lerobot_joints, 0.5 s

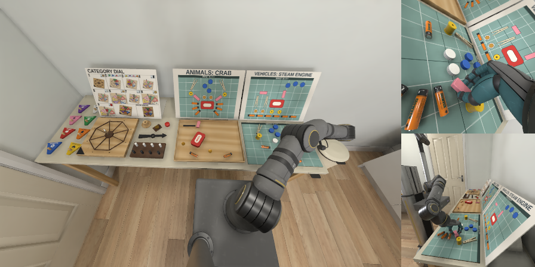R joints 32 72 -49 59 -96 -87 57, 432 -362 38, 0 0 -100, 77 63 0, 15, tips 13 25 104, 18 53 105, 4 53 105. Torso joints 480. Base. Camera 10 161 700, 56 2 -83, 4 -100 0
{"j1.pos": 32.2, "j2.pos": 72.1, "j3.pos": -49.1, "j4.pos": 58.7, "j5.pos": -96.0, "j6.pos": -86.9, "j7.pos": 57.0, "grip.pos": 19, "thumb_x.pos": 13.3, "thumb_y.pos": 25.1, "thumb_z.pos": 104.0, "index_x.pos": 17.9, "index_y.pos": 52.7, "index_z.pos": 105.1, "middle_x.pos": 4.1, "middle_y.pos": 53.0, "middle_z.pos": 105.3, "t1.pos": 480.3, "forward.pos": 0.0, "left.pos": 0.0, "turn_left.pos": 0.0}

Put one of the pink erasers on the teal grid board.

{"j1.pos": 32.8, "j2.pos": 74.3, "j3.pos": -48.2, "j4.pos": 57.7, "j5.pos": -95.2, "j6.pos": -85.4, "j7.pos": 56.5, "grip.pos": 1, "thumb_x.pos": 14.8, "thumb_y.pos": 39.2, "thumb_z.pos": 99.9, "index_x.pos": 17.6, "index_y.pos": 43.9, "index_z.pos": 102.2, "middle_x.pos": 3.7, "middle_y.pos": 47.9, "middle_z.pos": 103.6, "t1.pos": 480.3, "forward.pos": 0.0, "left.pos": 0.0, "turn_left.pos": 0.0}
